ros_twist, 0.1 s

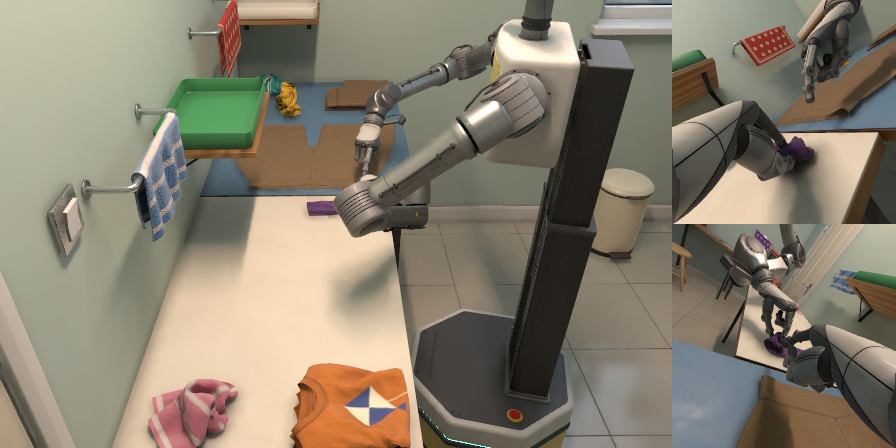R 477 -195 53, 4 30 -95, 12 94 31, 0, tips 27 85 102, 31 119 131, 5 43 70, -11 41 63. L 467 -38 31, 48 -20 -86, -79 32 -52, 0, tips 17 -40 133, 18 -63 135, 7 -48 67, -11 -47 60. Base. Camera 166 1436 984, 20 -80 -57, -97 -24 -1

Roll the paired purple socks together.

right_twist: {linear: {x: 0.000, y: 0.000, z: 0.000}, angular: {x: 0.00, y: 0.00, z: 0.00}}
right_gripper: {position: 0.000}
right_thumb: {thumb_x: 0.000, thumb_y: 0.000, thumb_z: 0.000}
right_index: {index_x: 0.000, index_y: 0.000, index_z: 0.000}
right_middle: {middle_x: 0.000, middle_y: 0.000, middle_z: 0.000}
right_ring: {ring_x: 0.000, ring_y: 0.000, ring_z: 0.000}
left_twist: {linear: {x: -0.028, y: -0.007, z: 0.037}, angular: {x: 0.18, y: 0.31, z: 0.07}}
left_gripper: {position: 0.000}
left_thumb: {thumb_x: 0.000, thumb_y: 0.000, thumb_z: 0.000}
left_index: {index_x: 0.000, index_y: 0.000, index_z: 0.000}
left_middle: {middle_x: 0.000, middle_y: 0.000, middle_z: 0.000}
left_ring: {ring_x: 0.000, ring_y: 0.000, ring_z: 0.000}
cmd_vel: {linear: {x: 0.000, y: 0.000}, angular: {z: 0.00}}
